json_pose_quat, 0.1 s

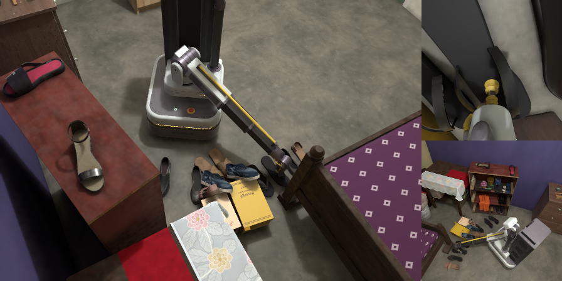R 476 631 14, -7 -5 -100, -39 92 -2, 0. Camera 1530 157 2079, -52 1 -85, -7 100 6
{"arm": {"position": [0.476, 0.631, 0.014], "rotation": [0.037, 0.199, -0.979, 0.019], "gripper": 0.000}}

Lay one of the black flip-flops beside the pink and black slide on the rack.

{"arm": {"position": [0.476, 0.631, 0.033]}}
